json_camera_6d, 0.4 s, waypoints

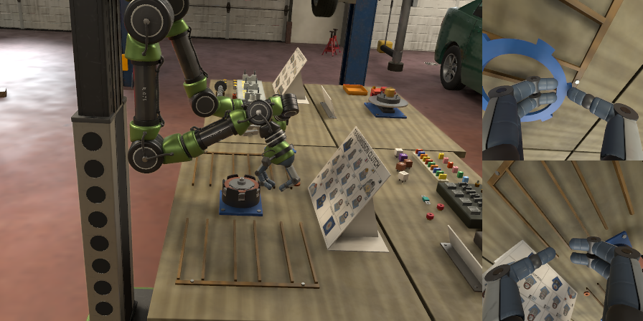R 104 86 1440, -5 92 39, -87 -23 43, 19, tips 0 -18 130, 12 17 131, -12 18 131. L 147 -61 2096, -9 86 50, -30 -50 81, 12, tips 0 15 127, 12 -15 131, -12 -15 131. Base. Camera 1650, 5 -92 -40
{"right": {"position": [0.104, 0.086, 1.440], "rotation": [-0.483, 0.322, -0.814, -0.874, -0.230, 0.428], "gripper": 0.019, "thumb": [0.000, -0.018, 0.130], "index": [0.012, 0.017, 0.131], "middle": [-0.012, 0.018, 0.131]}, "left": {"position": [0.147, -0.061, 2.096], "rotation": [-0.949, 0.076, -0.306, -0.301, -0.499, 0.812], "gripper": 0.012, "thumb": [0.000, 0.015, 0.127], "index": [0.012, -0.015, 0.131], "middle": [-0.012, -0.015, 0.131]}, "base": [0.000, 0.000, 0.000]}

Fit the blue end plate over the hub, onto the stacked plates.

{"right": {"position": [0.103, 0.086, 1.439], "rotation": [-0.483, 0.323, -0.813, -0.874, -0.231, 0.428], "gripper": 0.018, "thumb": [0.000, -0.018, 0.130], "index": [0.012, 0.017, 0.131], "middle": [-0.012, 0.017, 0.131]}, "left": {"position": [0.114, -0.044, 1.954], "rotation": [-0.988, -0.116, 0.106, 0.148, -0.473, 0.868], "gripper": 0.000, "thumb": [0.000, 0.000, 0.118], "index": [0.012, -0.002, 0.124], "middle": [-0.012, -0.002, 0.124]}, "base": [0.000, 0.000, 0.000]}
